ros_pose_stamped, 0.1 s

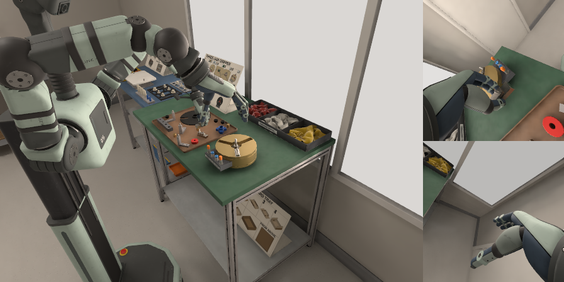R 522 -245 460, 0 -1 -100, 100 0 0, 81, tips 13 -10 103, 18 89 104, 3 89 105, -11 90 102. L 461 302 146, 0 -1 -100, -46 89 -1, 15, tips 13 -24 104, 20 -52 105, 5 -51 106, -8 -36 47. Base. Camera 481 -817 762, 1 84 -54, 100 -6 -7
right_pose: {position: {x: 0.5219, y: -0.2449, z: 0.4600}, orientation: {x: 0.707, y: 0.707, z: -0.002, w: 0.002}}
right_gripper: {position: 0.0806}
right_thumb: {thumb_x: 0.0125, thumb_y: -0.0103, thumb_z: 0.1033}
right_index: {index_x: 0.0178, index_y: 0.0890, index_z: 0.1043}
right_middle: {middle_x: 0.0033, middle_y: 0.0895, middle_z: 0.1053}
right_ring: {ring_x: -0.0105, ring_y: 0.0899, ring_z: 0.1022}
left_pose: {position: {x: 0.4611, y: 0.3023, z: 0.1460}, orientation: {x: 0.235, y: -0.972, z: 0.004, w: 0.001}}
left_gripper: {position: 0.0152}
left_thumb: {thumb_x: 0.0127, thumb_y: -0.0238, thumb_z: 0.1044}
left_index: {index_x: 0.0200, index_y: -0.0519, index_z: 0.1051}
left_middle: {middle_x: 0.0048, middle_y: -0.0513, middle_z: 0.1056}
left_ring: {ring_x: -0.0082, ring_y: -0.0358, ring_z: 0.0474}
base: {forward: 0.0000, left: 0.0000, turn_left: 0.000}

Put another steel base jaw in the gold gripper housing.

right_pose: {position: {x: 0.5263, y: -0.2499, z: 0.4572}, orientation: {x: 0.707, y: 0.707, z: -0.001, w: -0.001}}
left_pose: {position: {x: 0.4644, y: 0.2987, z: 0.1462}, orientation: {x: 0.235, y: -0.972, z: 0.001, w: 0.001}}
left_gripper: {position: 0.0006}
left_thumb: {thumb_x: 0.0138, thumb_y: -0.0380, thumb_z: 0.1003}
left_index: {index_x: 0.0190, index_y: -0.0456, index_z: 0.1032}
left_middle: {middle_x: 0.0045, middle_y: -0.0431, middle_z: 0.1023}
left_ring: {ring_x: -0.0081, ring_y: -0.0351, ring_z: 0.0479}
base: {forward: 0.0352, left: -0.0361, turn_left: -0.002}
